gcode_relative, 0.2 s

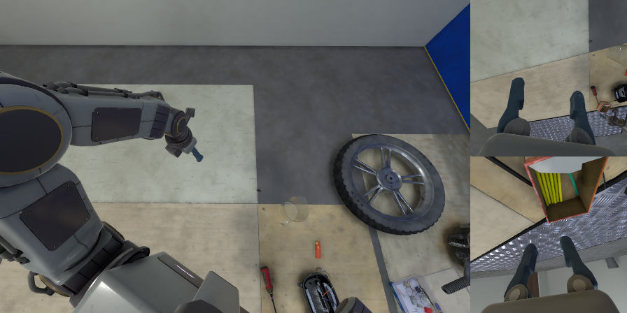R -99 -376 118, -58 -8 -81, 14 -99 0, 36. L 324 269 503, 0 0 -100, 0 -100 0, 72. Base. Camera 208 28 1027, 31 18 -93, 50 -86 0

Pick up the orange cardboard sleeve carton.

T1 G91 G1 X8.1 Y-2.2 Z-26.2 A0.0 B0.0 C0.5 S36.4
